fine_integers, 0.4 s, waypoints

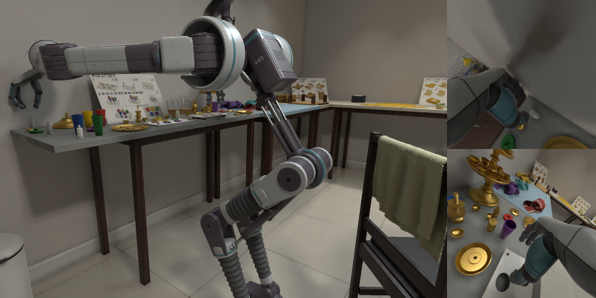R 632 -494 913, 0 -2 -100, -1 -100 2, 82, tips 21 7 153, 34 108 155, 9 110 155. L 973 456 934, -1 0 -100, -49 -87 0, 31, tips 21 -32 153, 33 -83 155, 9 -84 154. Base. Camera -550 932 1047, 60 -77 -24, -79 -61 0
63193,-49422,91284,31224,-230,-22,8166,2126,706,15346,3362,10844,15486,869,10980,15450,97333,45590,93415,30359,-7993,-129,3099,2113,-3221,15302,3339,-8340,15451,871,-8380,15408,0,0,0

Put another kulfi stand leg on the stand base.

63173,-49445,91312,31229,-233,-18,8173,2114,703,15344,3366,10862,15486,873,10958,15448,97497,44950,88226,30422,-8042,-98,3051,2133,-3265,15265,3342,-8267,15452,871,-8279,15408,0,11,1
